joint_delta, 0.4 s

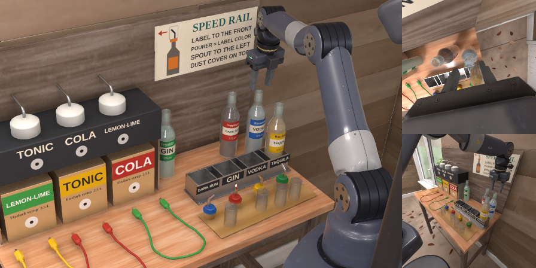R joints 36 52 44 1 78 -16, 569 -356 253, 9 -3 -100, -33 -94 0, 49. Torso joints 520. Base. Camera -289 1112 1125, 50 -68 -53, -79 -61 5

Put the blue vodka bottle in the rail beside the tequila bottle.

R499520521500460500495 B500500500
